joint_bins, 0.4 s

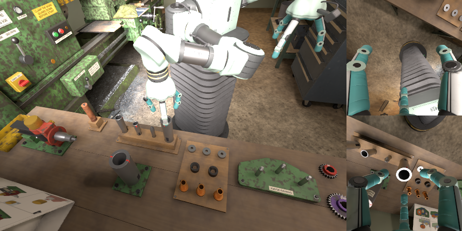R joints 84 1 72 120 32 141 -23, 300 -495 222, 0 0 -100, 88 47 0, 77, tips 0 -46 147, 40 23 147, -40 23 147. L joints 115 3 -88 82 -106 120 -50, 449 -60 358, 0 0 -100, 0 -100 0, 142, tips 0 82 147, 71 -41 147, -71 -41 147. Torso joints 391. Base. Camera 647 -686 641, -56 36 -75, 61 78 -8

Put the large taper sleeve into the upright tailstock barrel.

123 128 130 129 132 129 128 129 128 132 128 125 125 128 131 125 128 128 128 128 128 128 128 128 255 128 128 128 128 128 128 128 128 128 128 128 128 128
